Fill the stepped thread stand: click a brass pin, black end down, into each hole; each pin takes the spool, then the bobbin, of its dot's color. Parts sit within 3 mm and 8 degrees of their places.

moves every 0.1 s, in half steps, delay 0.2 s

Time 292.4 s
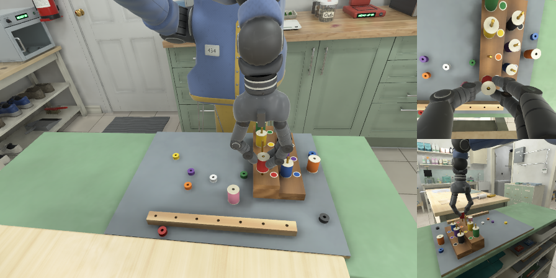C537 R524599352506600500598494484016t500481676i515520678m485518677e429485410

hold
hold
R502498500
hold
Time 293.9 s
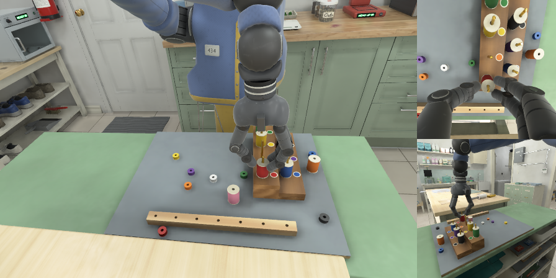C537 R524598352506600500598494484027t500475676i515526678m485523678e429484411

R526456511500520502500
R549478518500528502500
R567498522500534502500
R576514525500538502500
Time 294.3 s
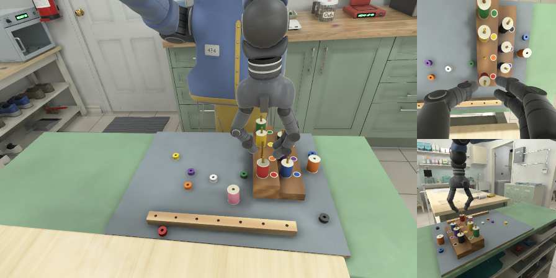C537 R527588353506600499596494473032t500472676i515527678m485527678e433480412

R580522530500538502500e562506484
R579530532500538502500e571494492
R580530530500538500500e568510485
R574534527500536500500e558530477
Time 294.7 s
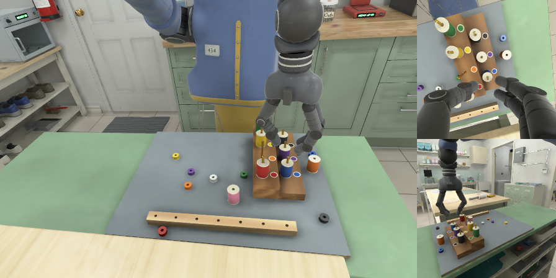C537 R544592359503600498585496447032t500472676i515527678m485527678e448481409

R565534523500536500500e552538476
R547532520500532500500e537536479
R530528514500524500500e522530482
R515524507500512500500e509524485
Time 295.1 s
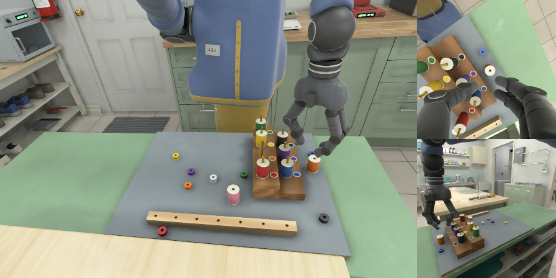C537 R559600364502600498566497425032t500472676i515527678m485527678e460487404

R504520503e500516492
R500512502
R500504502
hold
